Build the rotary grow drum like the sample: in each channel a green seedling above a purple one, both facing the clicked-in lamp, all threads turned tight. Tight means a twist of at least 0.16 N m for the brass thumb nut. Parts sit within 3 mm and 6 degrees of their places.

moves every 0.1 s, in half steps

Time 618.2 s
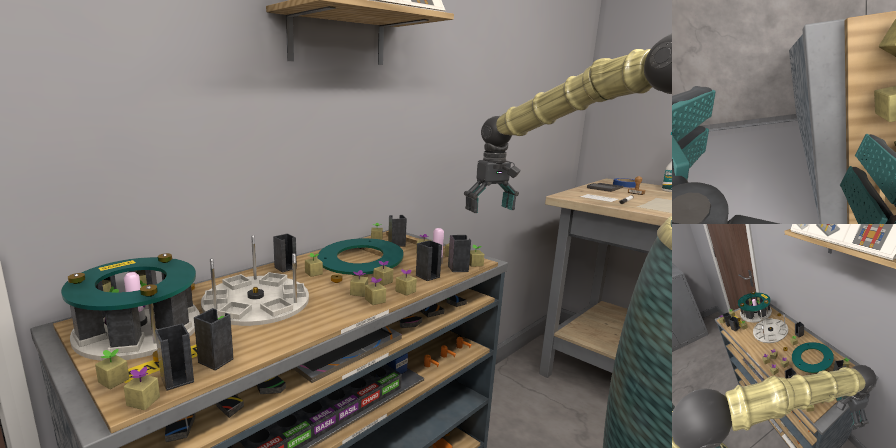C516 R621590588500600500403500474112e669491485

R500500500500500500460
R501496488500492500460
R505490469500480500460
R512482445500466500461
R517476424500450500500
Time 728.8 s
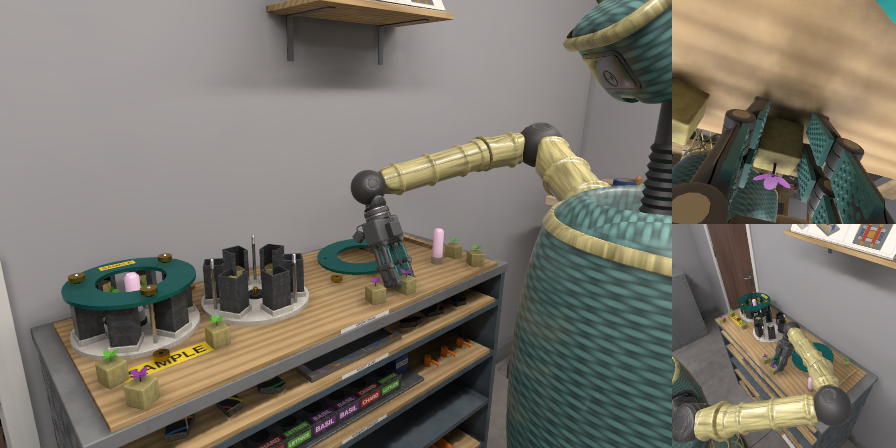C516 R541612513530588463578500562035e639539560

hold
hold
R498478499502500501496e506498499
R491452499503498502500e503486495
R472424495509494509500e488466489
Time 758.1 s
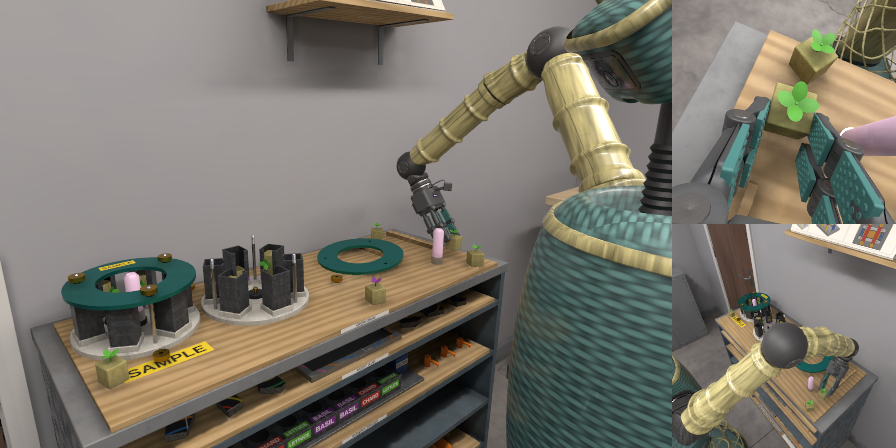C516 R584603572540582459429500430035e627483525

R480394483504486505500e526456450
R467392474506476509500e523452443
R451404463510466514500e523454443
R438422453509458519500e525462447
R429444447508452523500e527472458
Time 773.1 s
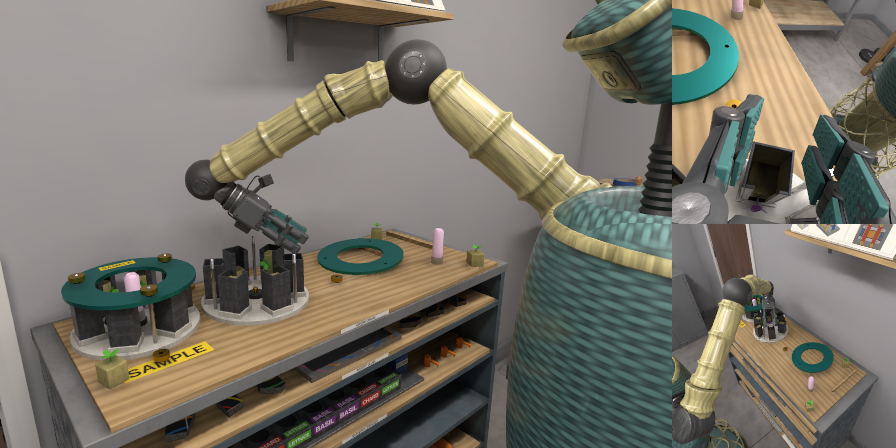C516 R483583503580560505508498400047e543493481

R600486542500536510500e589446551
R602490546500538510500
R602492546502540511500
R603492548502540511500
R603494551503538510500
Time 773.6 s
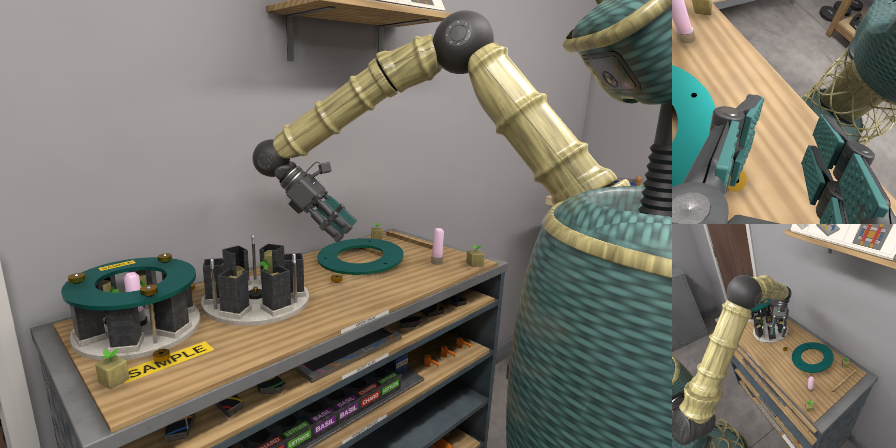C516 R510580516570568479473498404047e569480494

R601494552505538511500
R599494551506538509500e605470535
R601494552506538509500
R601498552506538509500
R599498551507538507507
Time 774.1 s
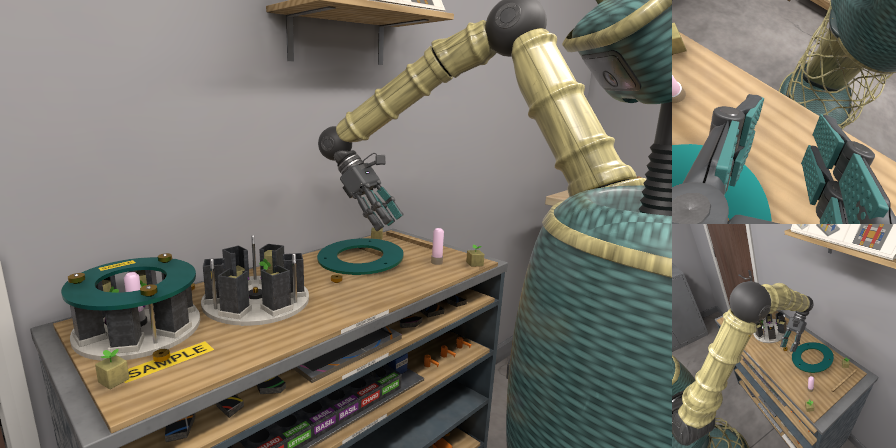C516 R538579531552575460440498420047e597472503

R597496549508536506500
R596498551508536506500
R593500551508536506500e594490505
R595502550509536504500e591492503
R591504548509534504500
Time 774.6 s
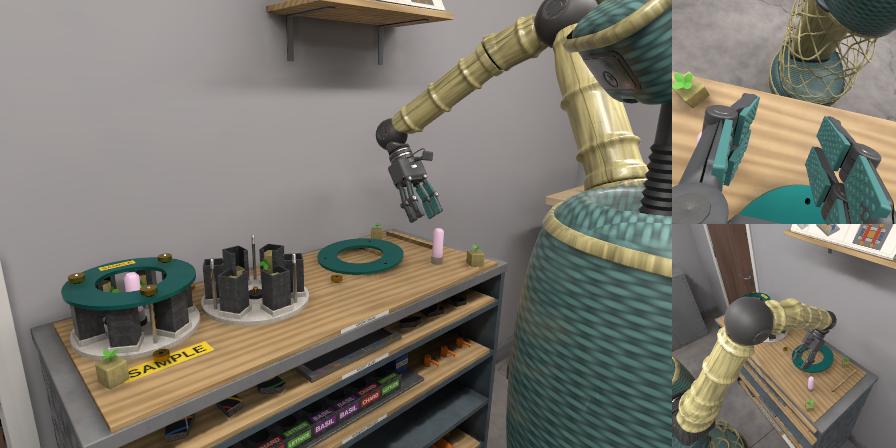C516 R564579545531581450416499446054e623468506

R590508546510534503500
R588510545510532503500
R586514544510532503500
R583522542509532501500e511488478
R577532537510528500500e458480470
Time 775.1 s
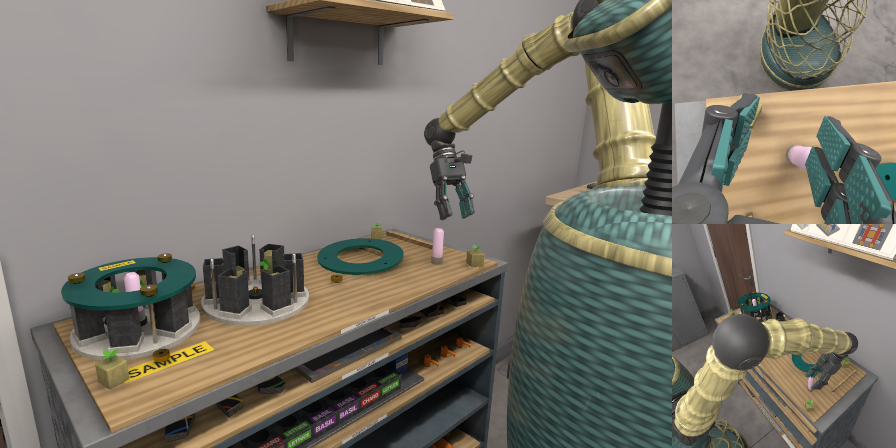C516 R589583558511586450403498475054e638467503

R559544527508524499500e432486479
R544554517507518497500e426496494
R527552510504508498500e432504503
R509540501503502500500e455506508
R501520496
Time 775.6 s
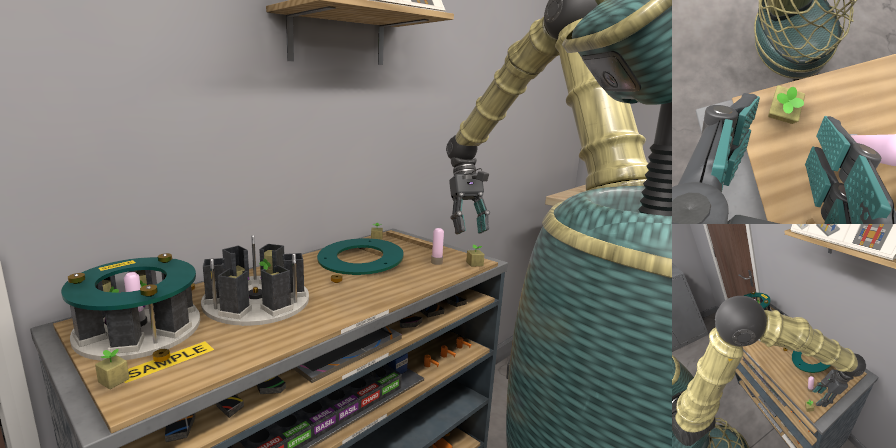C516 R599596562505588453401500489054e623466502

R498504496
hold
hold
hold
R501498498
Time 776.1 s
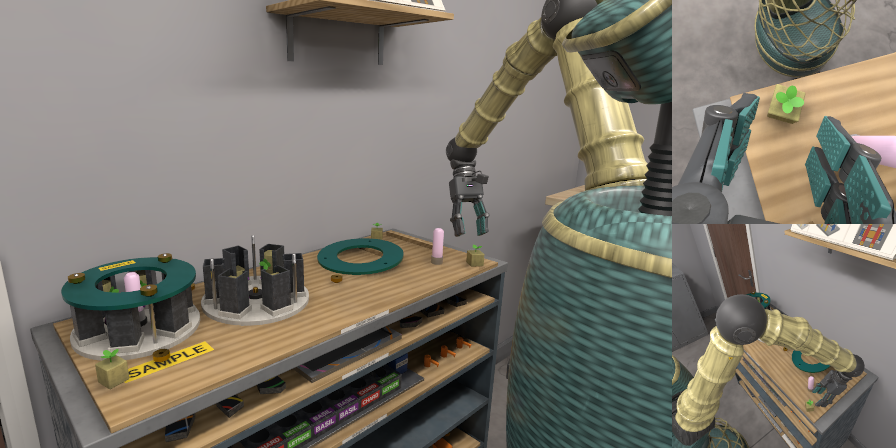C516 R599597562505588454401500489054e623466502

hold
R501498498
hold
hold
R497518493
R498540489
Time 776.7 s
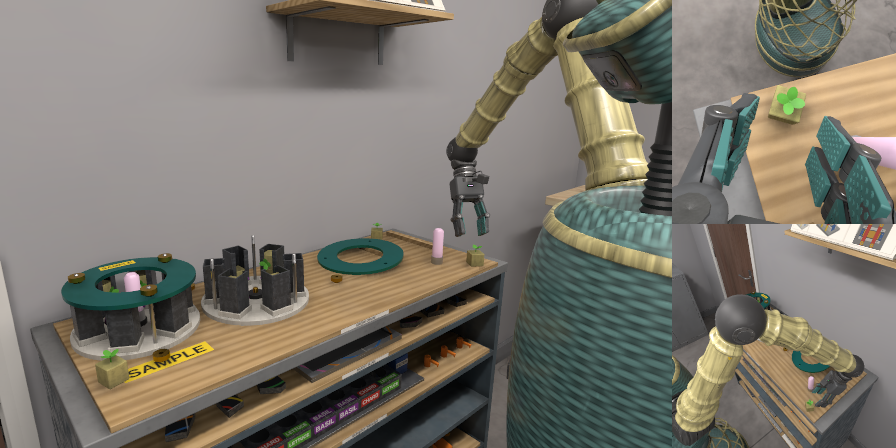C516 R599598561505588454401500489054e623466502

R500556486
R500558486
R499546487
R500530490
R502514494
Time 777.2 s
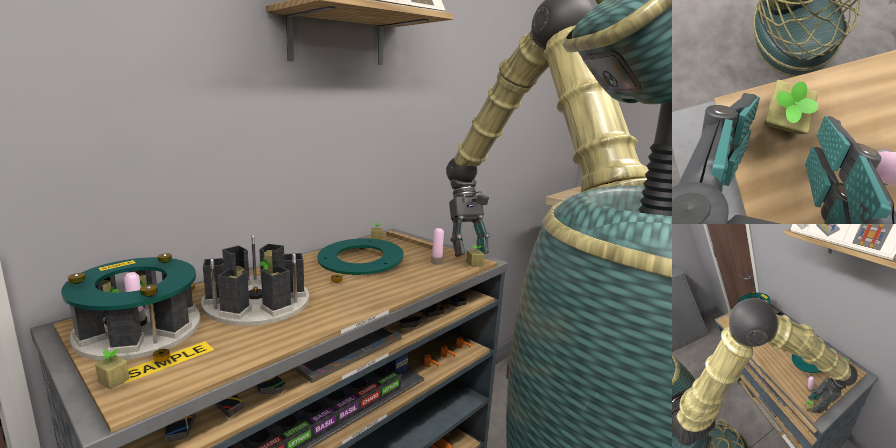C516 R599611558505588453401500489054e620470508

hold
hold
R498498499500500500478
hold
hold
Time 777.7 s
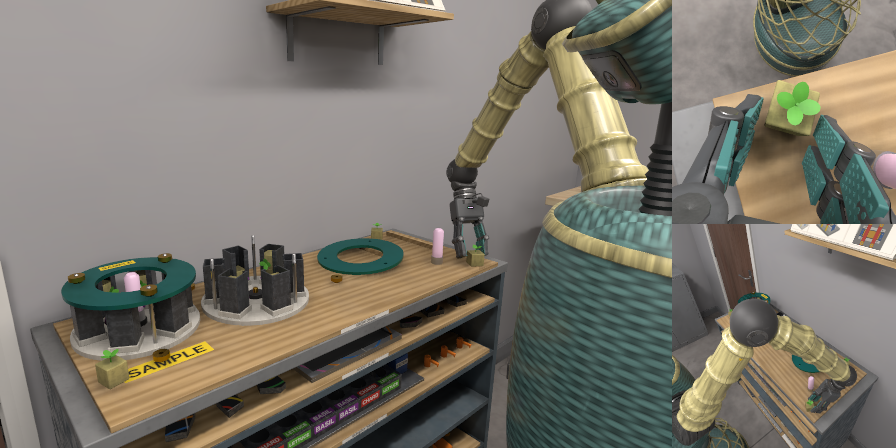C516 R599612558505588453401500489038e621470508

hold
hold
hold
R500498500500500500496
hold
R499500502
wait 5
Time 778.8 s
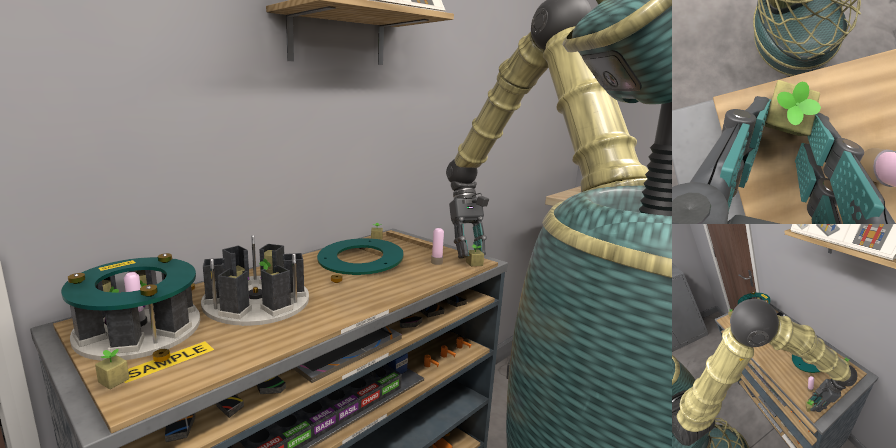C516 R599612558505588453401500489035e620470509

R498476499
R495448497
R486414492504498501500
R470394486509494501500
R448392480512488504500
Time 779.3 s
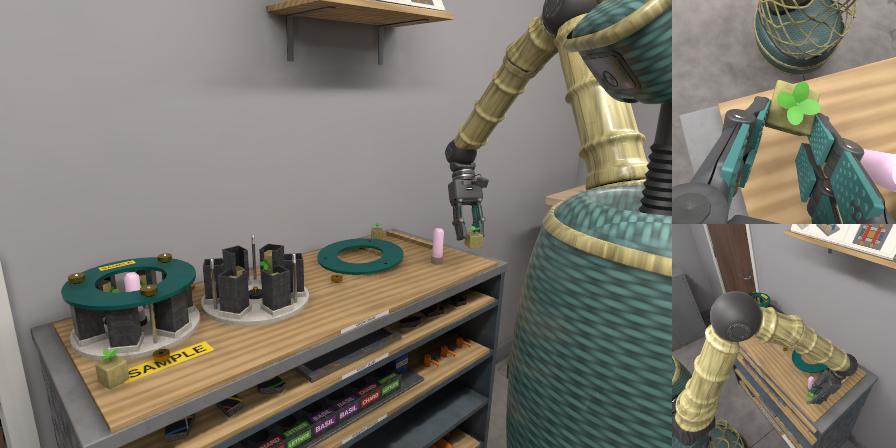C516 R596595557505590457401499487035e621463496

R428406474517482504500
R410428468520478507500
R399446463522476511500
R391464460524474512500
R388478460524472515500
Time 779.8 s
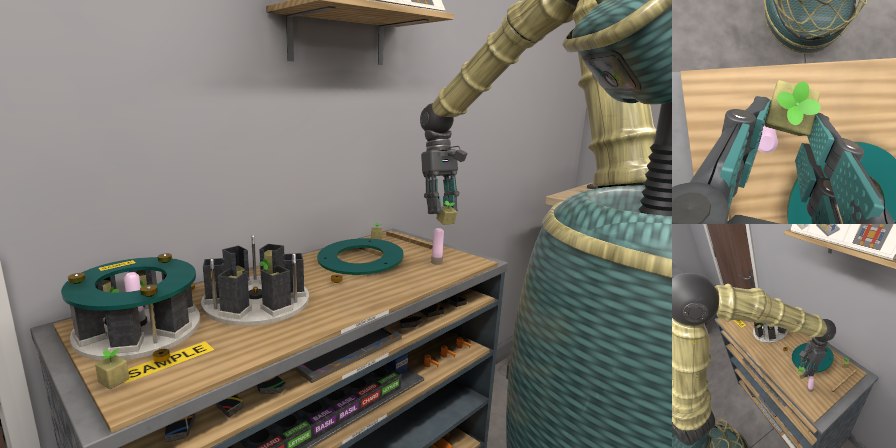C516 R572577548506597476406497466035e617454473

R387490459524472517500
R385496458525472520500
R385498458522472521500e475492455
R382498458521470522500e467496457
R381500457520470524500e474498467
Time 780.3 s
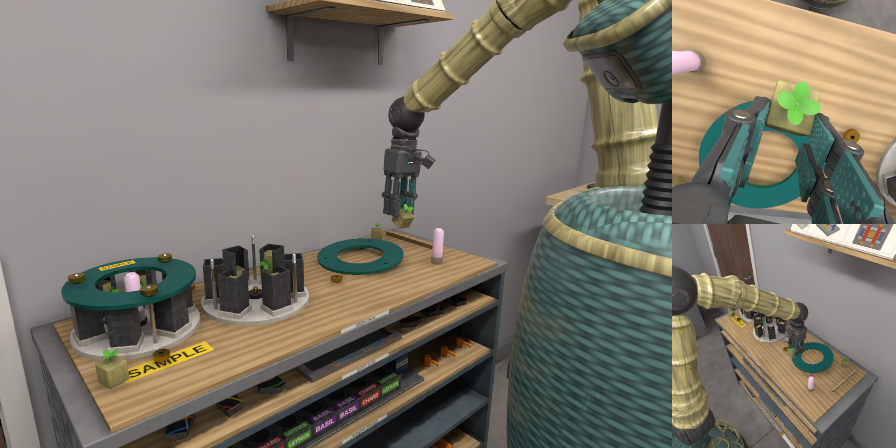C516 R540575537493600498420493440035e610452460

R385500458520470524500
R387500459519470526500
R384500460516470526500
R382498458515470528500
R382498458514468529500
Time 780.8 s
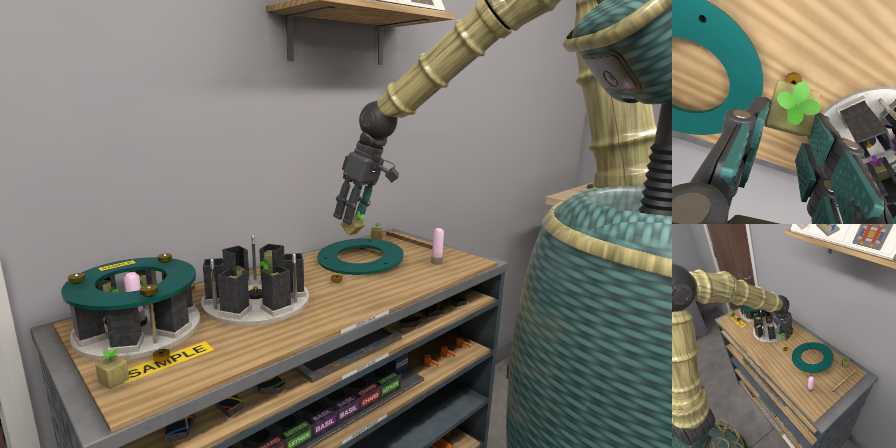C516 R509575525470595509442489419035e606452460

R384498457514468529500
R384498457511468530500
R384498457508468530500
R384498460508468530500
R388498460506470529500
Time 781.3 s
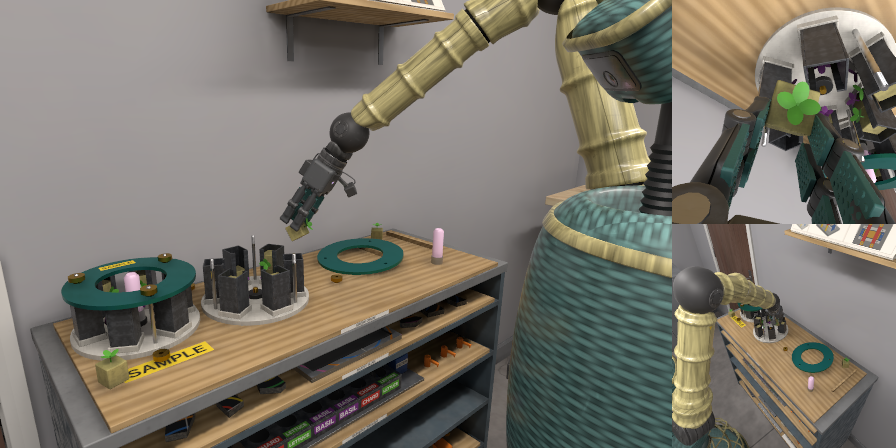C516 R477574512445583505472487405035e603457476

R393498461505470531500
R399500463504472530500
R407502469501474526500
R414504469500474524500
R420506471501476523500
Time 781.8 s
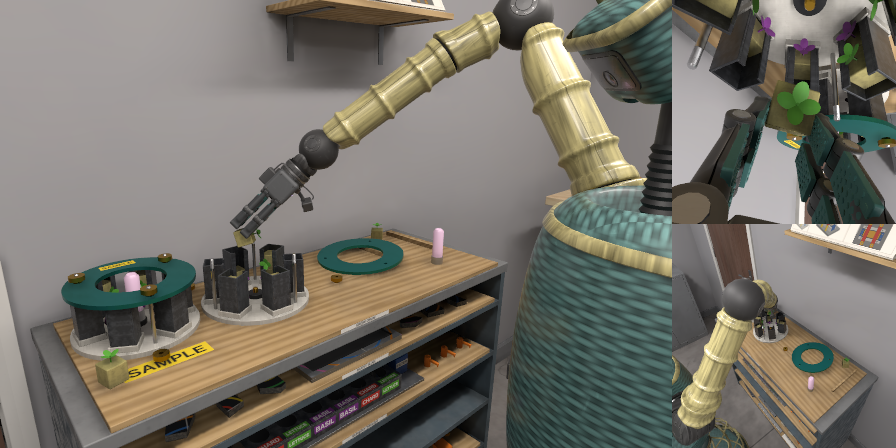C516 R451575502427568491500487401035e595471501

R432510479499480522500
R442514481497484518500
R462520488499490512500
R481524496498494506500
R492516497
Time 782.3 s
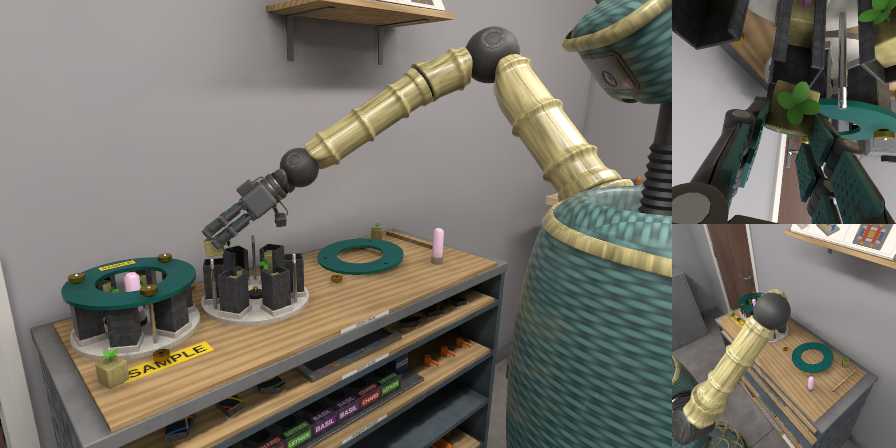C516 R438579497421559481514488402035e588486518

hold
hold
hold
hold
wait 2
R500502500
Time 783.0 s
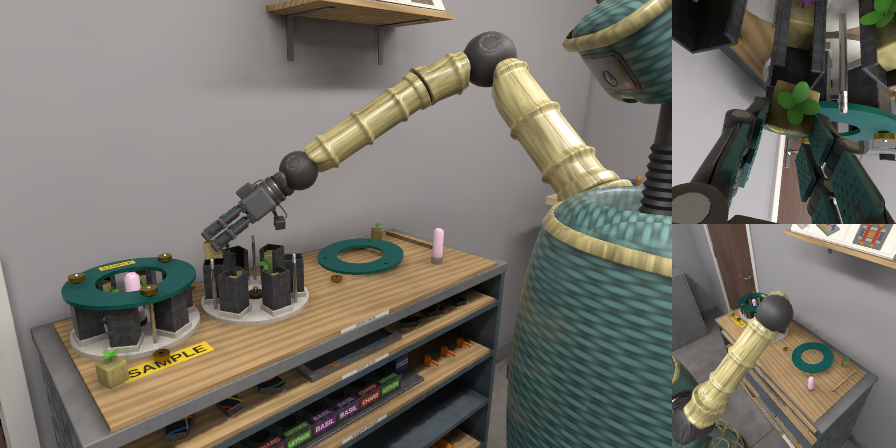C516 R437580497421558481514487402035e588487519

hold
hold
hold
R501502498502500501500
R503508500
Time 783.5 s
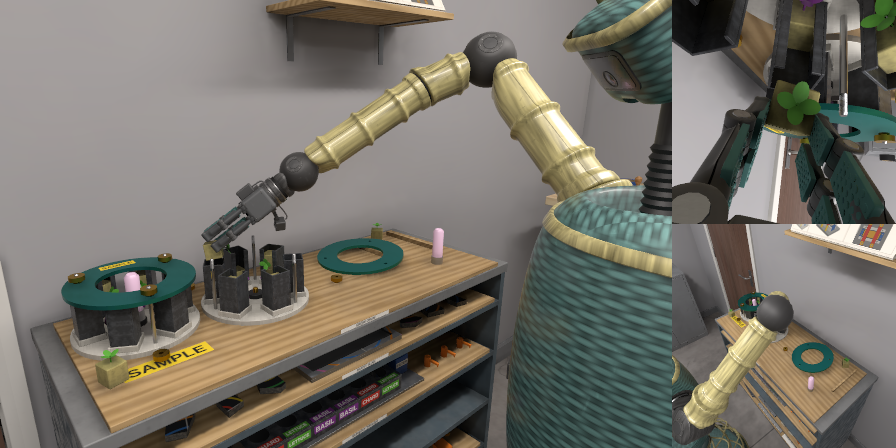C516 R438580497421558481514488402035e588488519

R502512501
R499510502
R492506504
R488504506502500501500
R496508502507500507500
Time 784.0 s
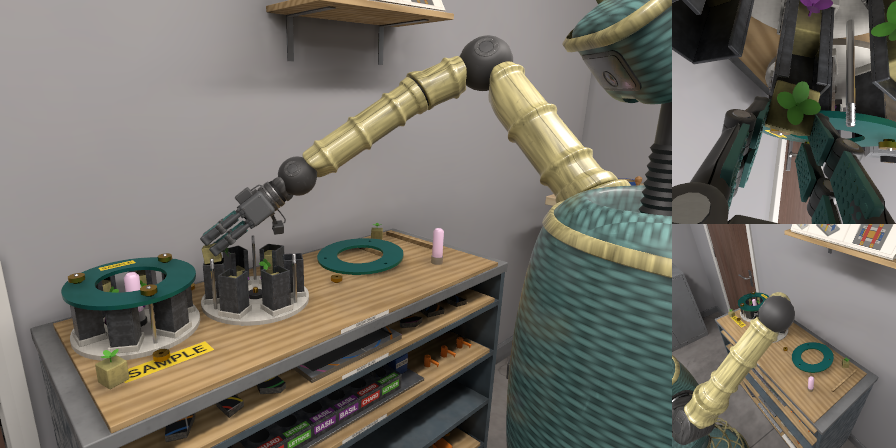C516 R436583498420558482515489402035e586489520

R505514496511500515500
R511516491513500519500
R511516491512500518500
R507508493507500510500
R502502497
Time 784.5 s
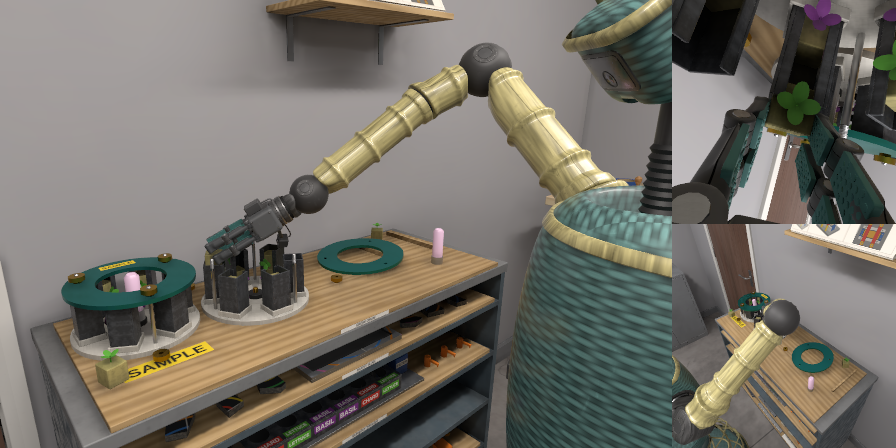C516 R438586497413548487515500401035e588493524

hold
hold
R500500500500500500512
hold
hold
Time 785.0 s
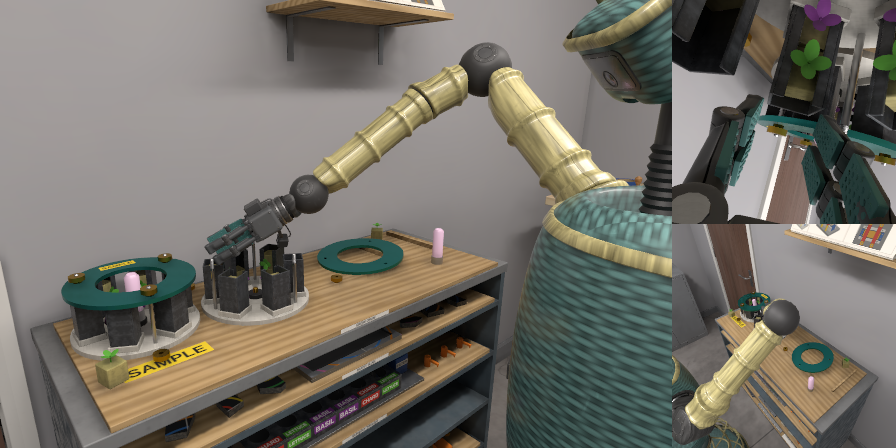C516 R438586496413548487515500401047e587493524

hold
hold
hold
R511480505
R527462517501500496500
R553456543501502488500
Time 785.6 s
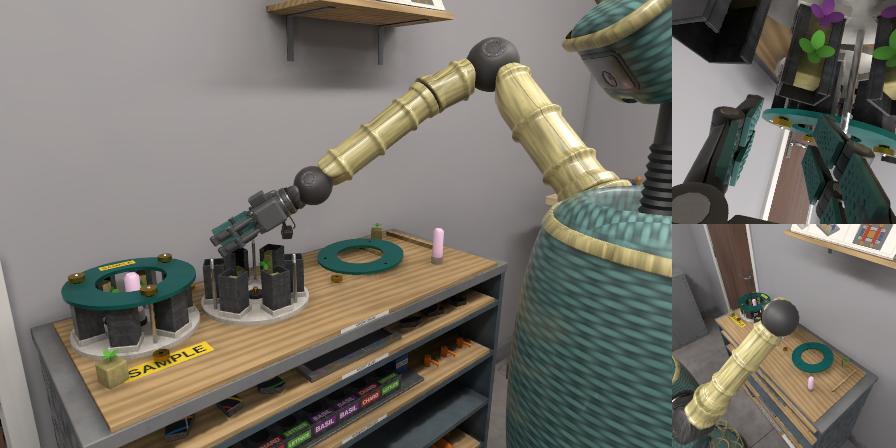C516 R443581499414550487515500401047e592490523

R575464568502504480500
R585476585503506475500
R587488591503508475500
R588500594502508472500
R588506594502506472500
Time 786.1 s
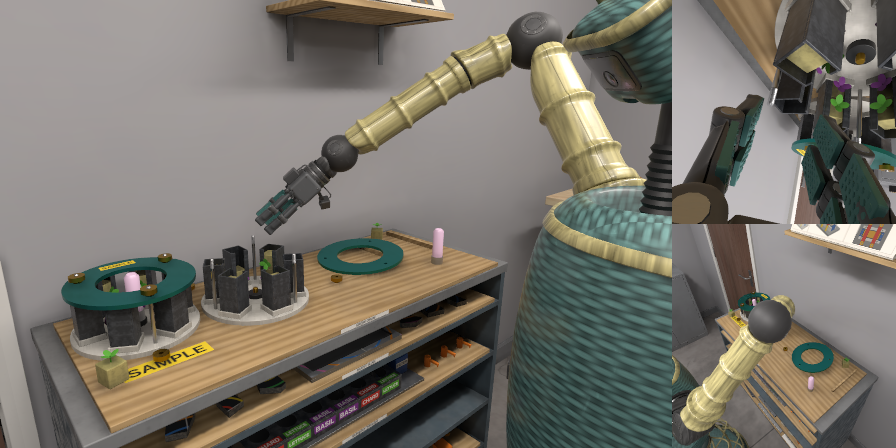C516 R466577523427568493509500400047e610478517

R587510596504506471500e531470470
R587512596504508471500
R585514595504508471500
R585516595501508471500
R585518597501508471500
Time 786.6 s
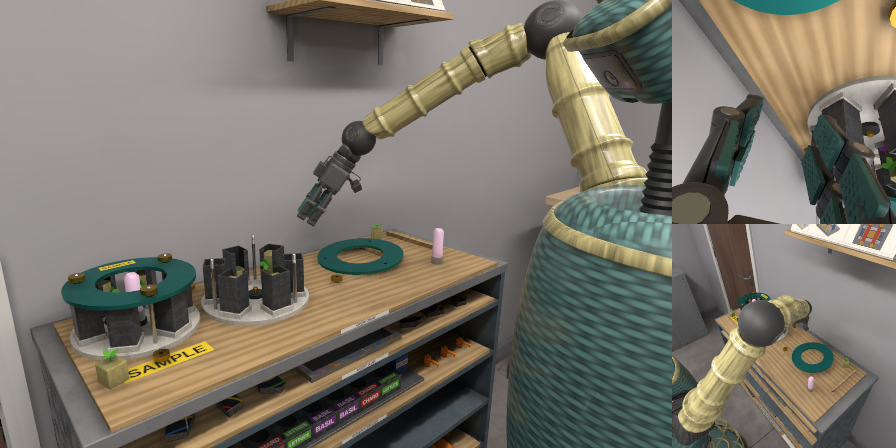C516 R489581549446584498503499400047e618473512

R587520596501506471507
R583518593501506471500
R582520592501508471500
R580520591501508471500
R580520591502506472500
